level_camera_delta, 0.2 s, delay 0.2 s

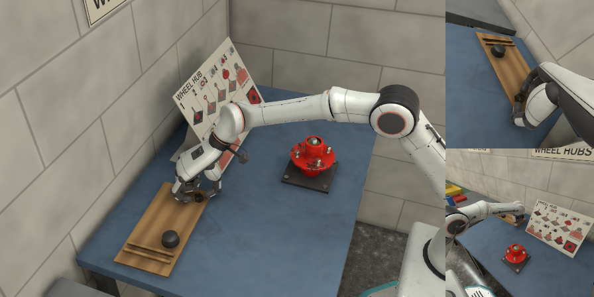R -106 1006 977, 1 100 -1, -97 1 -26, 21, tips 24 37 154, 24 96 157, 9 62 105, -14 57 94, -30 56 85. Base. Camera 1015, -2 64 77, 100 3 0

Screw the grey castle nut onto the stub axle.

R500499500500500500496t500504501i500496500m500500500r500500500l500500500 B500500500
